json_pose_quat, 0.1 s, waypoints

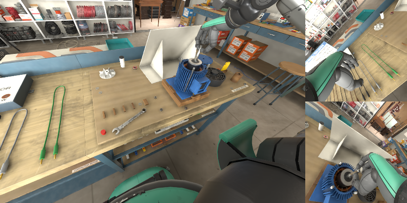R 441 -400 234, 8 0 -100, 98 -17 8, 0, tips 17 37 106, 19 56 109, 7 45 63, -10 43 56, -22 42 51. L 378 326 275, 0 0 -100, -98 18 0, 40, tips 15 -19 124, 21 -74 126, 4 -75 125, -12 -75 122, -27 -77 109. Base. Head -25 43. Camera 135 -34 415, 56 -31 -77, -41 -91 6
{"right": {"position": [0.441, -0.400, 0.234], "rotation": [0.025, 0.765, 0.643, 0.030], "gripper": 0.000, "thumb": [0.017, 0.037, 0.106], "index": [0.019, 0.056, 0.109], "middle": [0.007, 0.045, 0.063], "ring": [-0.010, 0.043, 0.056], "little": [-0.022, 0.042, 0.051]}, "left": {"position": [0.378, 0.326, 0.275], "rotation": [0.002, 0.640, -0.768, -0.002], "gripper": 0.040, "thumb": [0.015, -0.019, 0.124], "index": [0.021, -0.074, 0.126], "middle": [0.004, -0.075, 0.125], "ring": [-0.012, -0.075, 0.122], "little": [-0.027, -0.077, 0.109]}, "base": [0.000, 0.000, 0.000], "head": [-0.431, 0.749]}

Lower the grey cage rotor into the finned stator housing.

{"right": {"position": [0.440, -0.400, 0.232], "rotation": [0.022, 0.765, 0.643, 0.028], "thumb": [0.022, 0.062, 0.088], "index": [0.026, 0.027, 0.079], "little": [-0.021, 0.041, 0.051]}, "left": {"position": [0.378, 0.325, 0.275], "rotation": [0.005, 0.644, -0.765, 0.001], "middle": [0.004, -0.074, 0.125]}}
